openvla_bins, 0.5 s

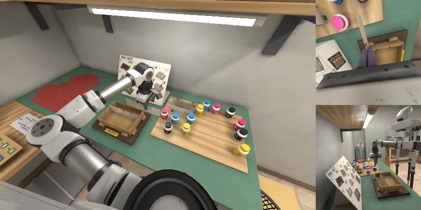R -65 13 644, -3 69 72, -41 65 -64, 2. Base. Head 14 46. Camera 619, 0 -70 -72

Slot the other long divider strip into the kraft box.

34 139 124 128 127 129 7 128 128 128 128 128
